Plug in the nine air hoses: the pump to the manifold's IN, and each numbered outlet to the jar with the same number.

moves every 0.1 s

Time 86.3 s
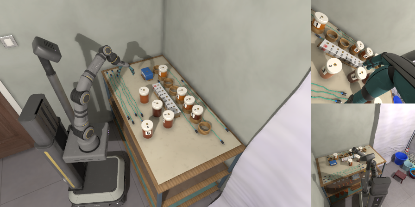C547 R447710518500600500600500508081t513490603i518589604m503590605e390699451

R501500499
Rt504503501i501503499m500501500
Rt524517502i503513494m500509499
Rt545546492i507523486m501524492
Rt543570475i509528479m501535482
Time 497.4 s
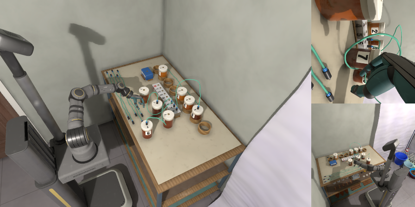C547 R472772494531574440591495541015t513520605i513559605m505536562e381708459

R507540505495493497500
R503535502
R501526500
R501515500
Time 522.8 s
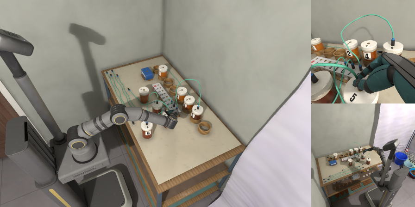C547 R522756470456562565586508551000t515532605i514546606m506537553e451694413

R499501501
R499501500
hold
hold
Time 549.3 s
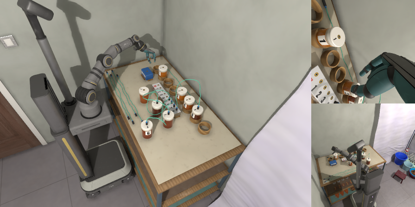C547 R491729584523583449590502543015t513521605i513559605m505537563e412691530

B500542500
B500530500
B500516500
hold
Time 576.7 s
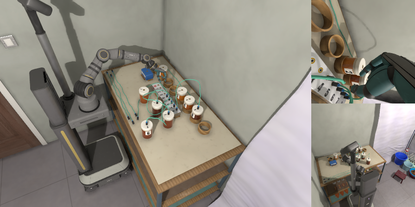C547 R513750546518580443596497526015t513520605i513558605m505537562e408691541

R484483503499501500500
R471474505499502499500
R459469507498503499500
R451467507498504499500
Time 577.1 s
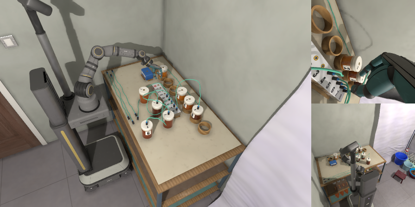C547 R502741548518579442597496525015t513520605i513558605m505537562e399685541

R449467507498504500500e454480499
R450468505498505500500e456483496
R453470504498504500500e460485493
R459475503498504499500e467487491
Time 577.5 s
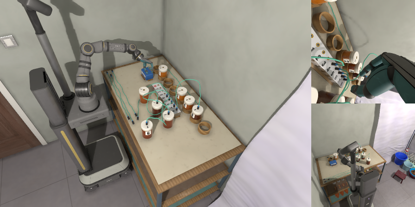C547 R485730550516578440598496520015t513520605i513558605m505537562e384678540

R467479502498504500500e475490492
R480487501
hold
hold
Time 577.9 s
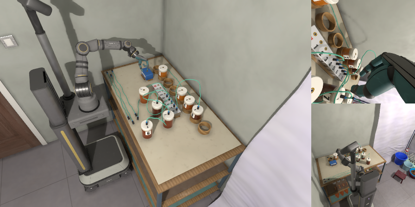C547 R478726550514577438598496518015t513520605i513558605m505537562e377676538

hold
hold
B500494500
B500483500
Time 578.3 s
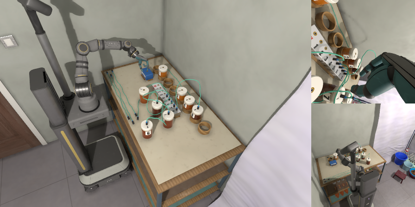C547 R479726550514577438598496518015t513520605i513558605m505537562e378676537

B500469500
B500456500
B500446500
B500438500
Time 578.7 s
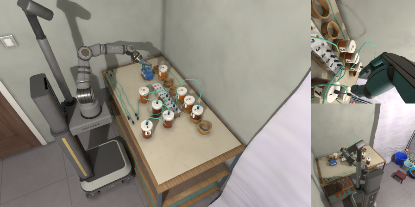C547 R487726533514577438598496517015t513520605i513558605m505537562e384676523

B500433500
B500430500
B501429500
B501432500
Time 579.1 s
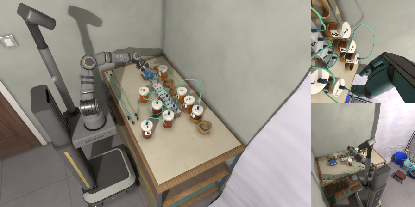C547 R499726508514577438598496517015t513520605i513558605m505537562e396676499

B500437499
B500446499
B500456500
B500468500
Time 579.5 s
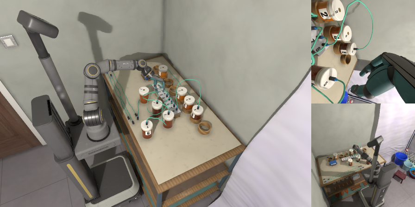C547 R508726489514577438598496517015t513520605i513558605m505537562e406676479

B500481500
hold
hold
hold
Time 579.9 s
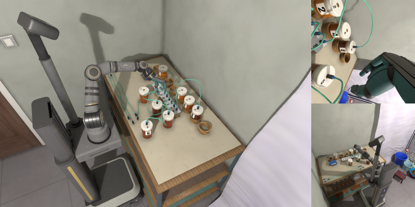C547 R509726487514577438598496517015t513520605i513558605m505537562e408676474

hold
hold
R489502500500501500500
R475505501499502499500
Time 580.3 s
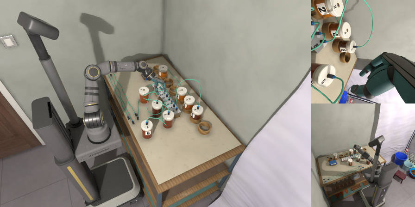C547 R507726487514577438599496517015t513520605i513558605m505537562e407676474

R456509502498504499500
R445511502497505499500
R440517502497506499500
R440522502497507499500
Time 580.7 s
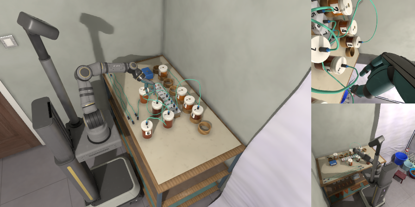C547 R488731488512575435599495512015t513520605i513558605m505537562e395676472

R442529500497507499500
R446535498497506500500
R454543495497505500500
R463551495497504500500
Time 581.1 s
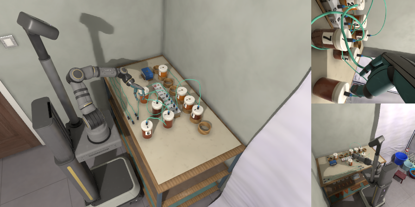C547 R470744487508573432600494505015t513520605i513558605m505537562e383680471

R476558496498503500500
R487562498
R495564498
R499564499e502536523
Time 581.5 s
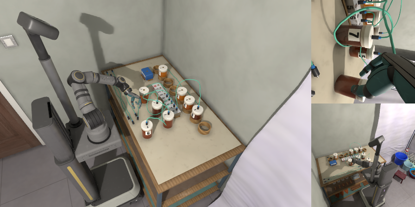C547 R465765486507571430600494503015t513520605i513558605m505537562e380689477

R500558499
R501549499
R501537499
R501526500
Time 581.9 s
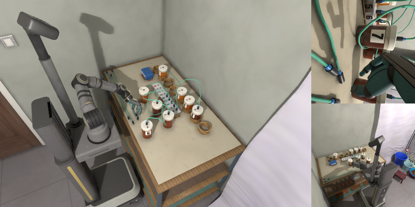C547 R465782486507571430600494503015t513520605i513558605m505537562e381700483

R501514500
R501506500
hold
hold
hold
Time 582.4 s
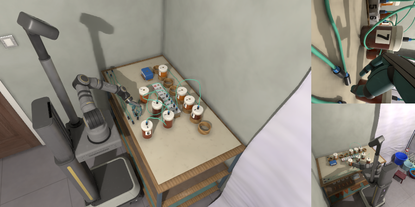C547 R465784486507572431600494503015t513520605i513558605m505537562e382703484

R501506499500502500500
R501513498500504500500
R501517498
R501515498
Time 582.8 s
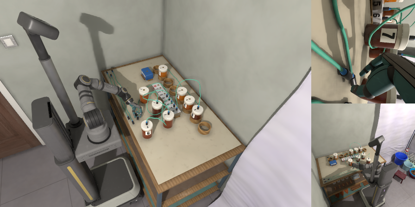C547 R465788486504572430600494500015t513520605i513558605m505537562e383705486

R501512499
R501509499
hold
hold
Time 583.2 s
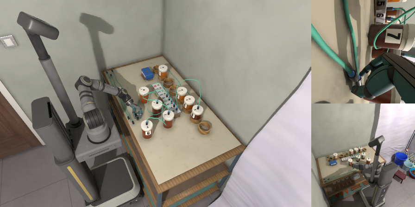C547 R465791486504572430600494500014t511521605i513558605m505537562e384707487

hold
Rt501503500i500497500
Rt501505500i500495500
Ri500495500
R501501499t501506500i500495500
Rt502506500i501495500
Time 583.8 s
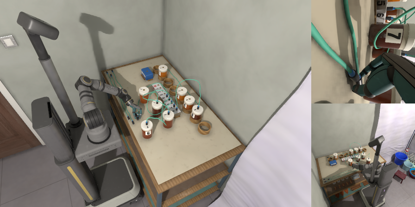C547 R465791486504572430600494500009t511523605i513553605m505537562e384707487

Rt502506500i501495500
Rt503507500i501495500
Rt502507500i500494500
Rt503507498i501494498
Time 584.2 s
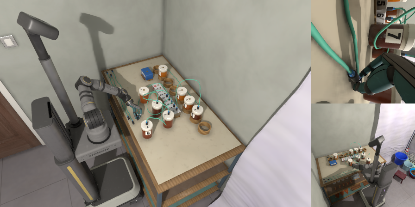C547 R465791486504572430600494500004t510527606i513550606m505537562e384708487

Rt503516494i502485494m500500498
Rt505525489i505477488m500500497
Rt505527488i505476488
Rt505527488i505475487m500500497
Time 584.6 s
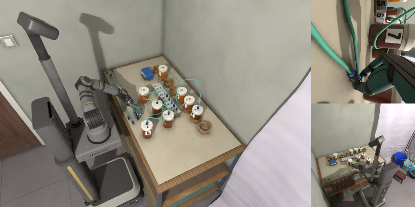C547 R465791486504572430600494500002t511529605i513549605m505537560e384708487

Rm500500497
R501501499
Rm500500497
hold
hold
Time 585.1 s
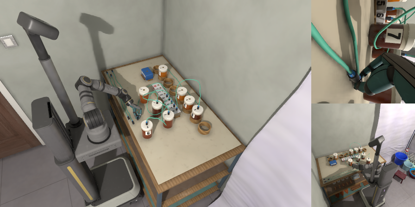C547 R465791486505572430600494500001t510529605i513549605m505537556e384708487

Rm500500498
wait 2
R501496499m500501498
R501489499
R501476499
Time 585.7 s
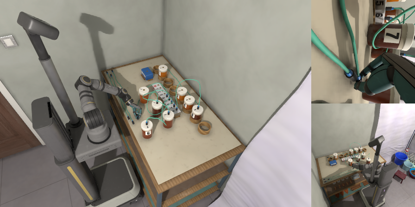C547 R465789486504572430600494500002t510529604i514549605m505538553e384707486

R500463499t504520493i503481492
R500450499t504513496i502488495
R501440500t504515495i502485494
R502434500500501500500t504518494i502482493
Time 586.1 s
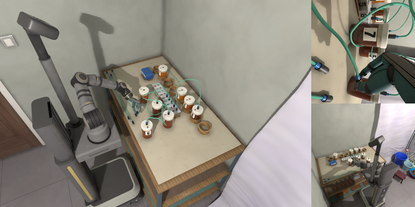C547 R465772486504572431600494500003t511528605i514549605m505538553e382696482

R502432499t504521492i503480491e495465477
R504432500501500500500t504523491i504478490e496467476
R506433501502500500500t505526489i505476488
R511434504505500500500t505527488i505475487
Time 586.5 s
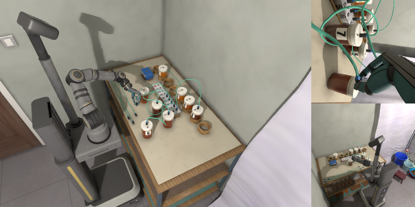C547 R466749486504574433600494500002t510529605i513548605m505538553e381684473

R517435506508499500500
R525439509513499500500
R533445512518498500500
R538454514521498499500
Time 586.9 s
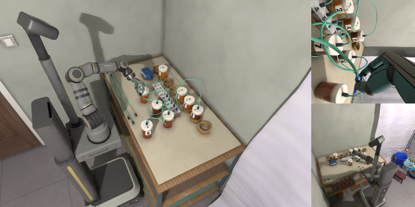C547 R474729490505584446600495500002t509529604i514548605m505538553e385674466

R541463514522498499500t506524490i504477489
R546471509522499500500t507526488i504475487
R553478502522499500500
R560485491521499501500
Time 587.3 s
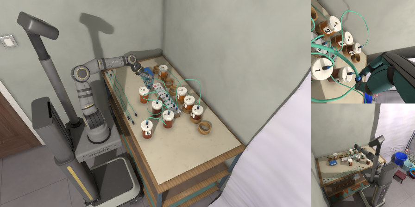C547 R490719494505595469600495500001t509529604i515548606m505538553e396667462

R563492481519499501500t508526489i504475487
R563496472518499501500
R561498466517500501500
R557497460517500501500
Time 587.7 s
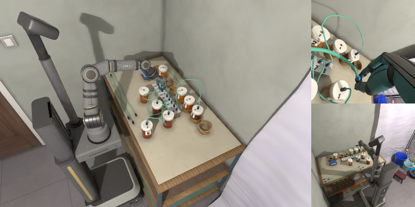C547 R512718486503599490600497499002t509529604i514548605m505538553e411663458

R554498457518500501500
R551497457519500500500
R549498463520501500500
R546497485522501501500
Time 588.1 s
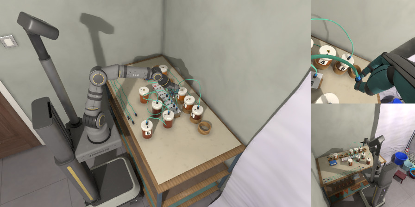C547 R529717473502599512600498498002t509529604i513548605m505538553e424662451

R543499510523501502500
R540500532523501502500
R539501542523502502500
R538501545524503502500
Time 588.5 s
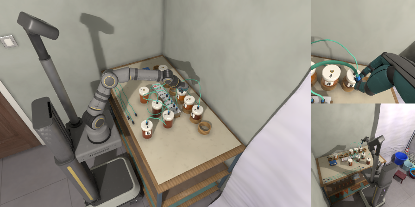C547 R543716483500593538600502496002t510529604i513548605m505538553e438668452

R538502546524503502500
R539504545524503501500
R539509544524503501500
R536523539522503501500
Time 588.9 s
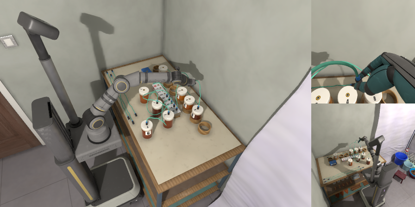C547 R556716499500579561600505493002t510529605i513548605m505538553e451679454

R531539533520502501500
R522554523514502500500e523536504
R513562514509501500500
R505560507
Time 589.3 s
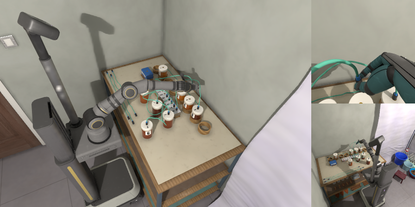C547 R564734507501569573599507493002t510529605i513548605m505538553e461692455

R501552503t508524490i504478490
R500538500t508516494i503485494
R500528500t507513496i502488496
R500515500
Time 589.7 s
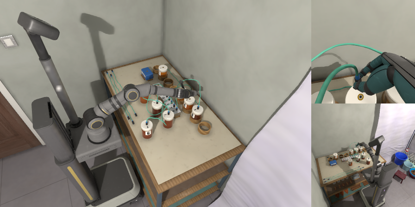C547 R564747508501568573599507493003t513528605i515549606m505538553e463696455

Ri500487495
Rt503513496
hold
hold
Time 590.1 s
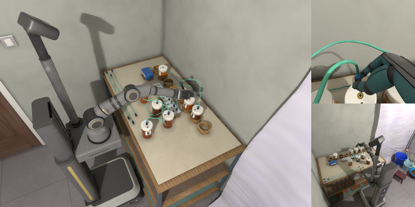C547 R564748508501568573599507492003t514528605i513549606m505538553e463697455

hold
hold
Rt500514496
hold
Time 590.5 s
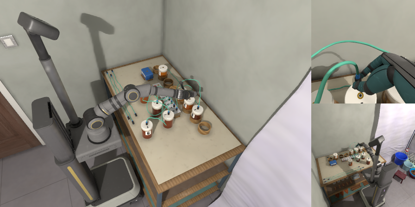C547 R564748508501568573599507492003t513528605i513549606m505538553e463697455

hold
hold
hold
hold
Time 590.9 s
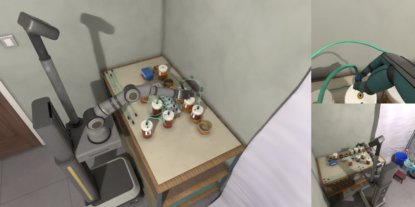C547 R564748508501568573599507492003t512528605i513549606m505538553e463697455

hold
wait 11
Rt501513496
hold
R500505499501500499500
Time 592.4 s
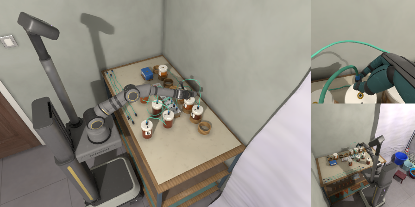C547 R564748508501568573599507492003t511528605i513549606m505538553e463697455

R499515500503500497500
R499523500504501496500
R499521500
R499516499
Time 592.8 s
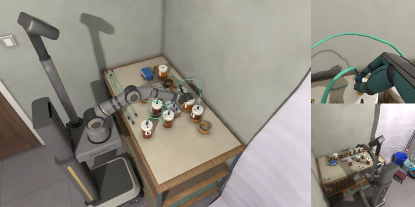C547 R564754508504566575600504492003t510528605i513549606m505538553e465698453

R499510499
R500507499
R500504500
R500504500
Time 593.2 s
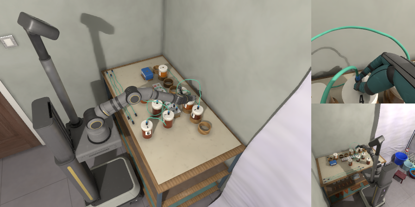C547 R564757508504565576600503492003t511528605i513549606m505538553e465699452

hold
R501504499t502516495i503485494
Rt502519493i503482492
Rt503521492i504480491
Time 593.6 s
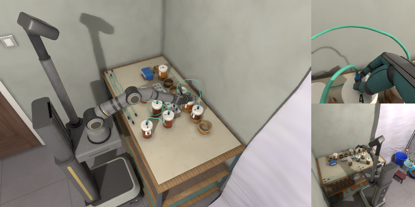C547 R563757508504565576600503492003t512528605i516548606m505538553e466699452

Rt502524490i501478489
Rt503526489i499477488
R501502500t505528488i503476487
Rt504527488
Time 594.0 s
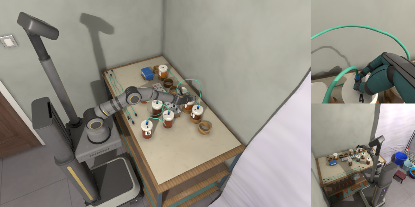C547 R563757508504565576600503492002t511528605i514547605m505538553e466699452

R501502500499500500500t506533484i505472483
R501502501498500501500t506534482i506470482
R501503501496500501500
R501505501496500501500
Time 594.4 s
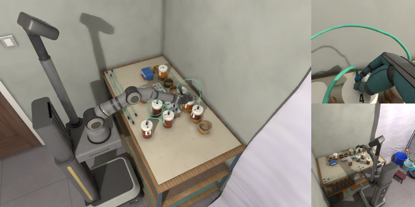C547 R563757508503567575600504492002t511528605i514547605m505538553e465700453

R500508501
R500511501498500501500
R500513500
R500513500
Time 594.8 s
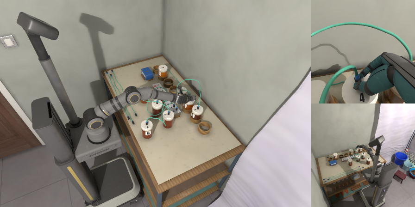C547 R563758509503568573600504492002t512528605i514548605m505538553e465700454

hold
hold
hold
hold
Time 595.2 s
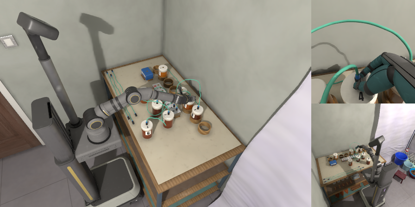C547 R563759508503568573600504492002t512529605i514548605m505538553e465701454

hold
R500507501
R500505501
R500503501
R501501500
R501500500
